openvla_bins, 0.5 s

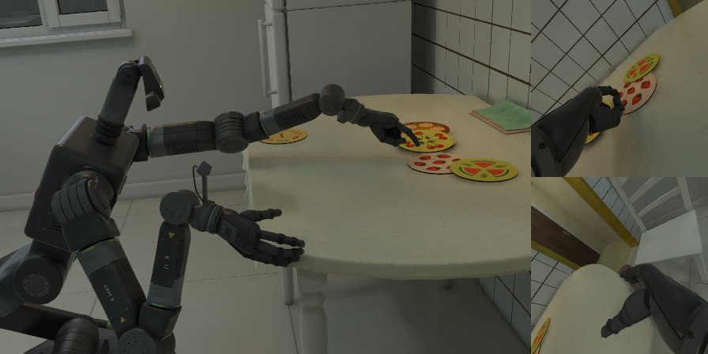R 44 105 1232, 91 2 42, 35 51 -79, 96, tips 15 -12 123, 21 106 124, 4 106 125, -13 107 122, -28 104 102. L 353 -73 1664, 42 85 32, -90 35 25, 0, tips 33 -78 94, 29 -110 121, 5 -40 64, -10 -38 59, -22 -38 54. Camera 1333, -8 -93 -35

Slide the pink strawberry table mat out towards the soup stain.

128 128 128 128 128 128 255 128 128 128 128 128 128 128 128 128 128 128 128 128 128 128 126 128 125 128 128 130 0 132 125 127 128 123 126 128 129 134 128 129 130 128 128 128
